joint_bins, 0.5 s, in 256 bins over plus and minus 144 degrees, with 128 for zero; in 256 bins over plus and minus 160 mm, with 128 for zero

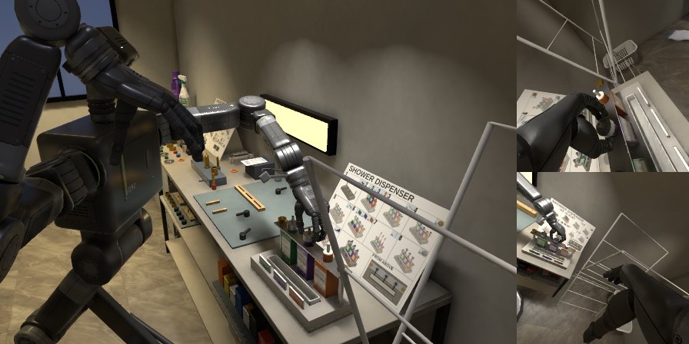R joints 109 67 -41 102 -75 115 -162, 322 -344 548, 0 0 -100, 89 45 0, 96, tips 15 -12 123, 21 106 124, 4 106 125, -13 107 122, -28 104 102. L joints 95 40 -105 101 73 -43 29, 518 93 171, 0 0 -100, -76 65 0, 40, tips 15 -19 124, 24 -74 125, 6 -74 125, -10 -40 66, -21 -39 60. Torso joints 303. Base. Camera 596 -845 736, -21 90 -37, 98 22 -2

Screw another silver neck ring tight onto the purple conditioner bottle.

129 127 128 127 128 129 128 255 128 128 128 128 128 128 128 128 128 128 128 128 128 128 128 128 119 129 131 112 98 181 106 128 128 128 128 128 128 128 128 128 128 128 128 128 128 128 124 128 128 128
